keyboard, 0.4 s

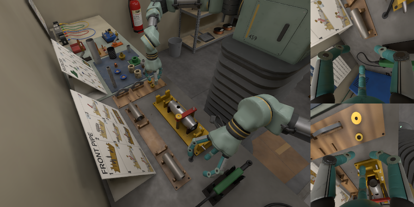R -45 584 674, 1 100 -1, 96 -1 -29, 42, tips 0 -29 147, 25 14 146, -25 15 146. L 122 521 177, -52 82 -24, 67 57 48, 68, tips 0 42 147, 36 -21 147, -36 -21 147. Base. Camera 687, -5 76 64, 100 7 0

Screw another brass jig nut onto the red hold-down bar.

R> a23 f32 w53 q19 x1
